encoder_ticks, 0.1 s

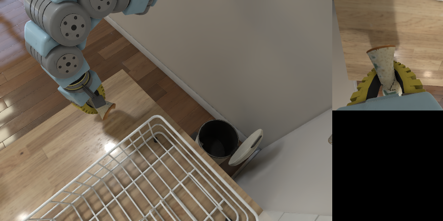R joints 71 5 -32 28 -72 -38 76, 350 -370 976, 0 0 -100, 18 -98 0, 0. Torso joints 428. Base. Camera 677 -435 1467, -29 33 -90, 78 62 -3
2853,2103,1681,2371,1231,1618,2916,0,428,0,0,2048

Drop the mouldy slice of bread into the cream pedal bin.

2829,2107,1679,2372,1217,1614,2930,0,428,0,0,2048
